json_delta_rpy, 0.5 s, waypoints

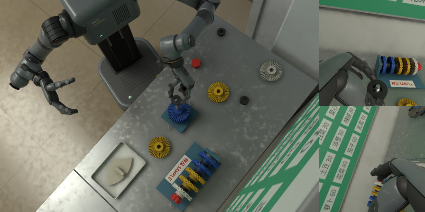R 380 -306 390, 64 77 6, 74 -59 -34, 96, tips 17 -13 122, 29 106 123, 6 107 125, -18 107 121. L 575 34 236, 27 -62 -74, -87 -48 9, 23, tips 19 -19 124, 26 -71 125, 6 -45 64, -14 -43 56. Base. Camera 978 -137 1534, -31 7 -95, 55 82 -12

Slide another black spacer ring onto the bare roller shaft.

{"right": {"position": {"x": 0.0, "y": 0.1, "z": 0.0}}, "left": {"position": {"x": -0.5, "y": 0.2, "z": -48.7}, "rotation": {"roll": 0.0, "pitch": 0.0, "yaw": -0.1}, "grip": 0.08, "thumb": {"thumb_x": 1.4, "thumb_y": -7.3, "thumb_z": -1.1}, "index": {"index_x": -1.0, "index_y": 7.4, "index_z": -2.1}, "middle": {"middle_x": 0.0, "middle_y": 0.0, "middle_z": -0.1}, "ring": {"ring_x": 0.2, "ring_y": 0.4, "ring_z": 0.6}}}
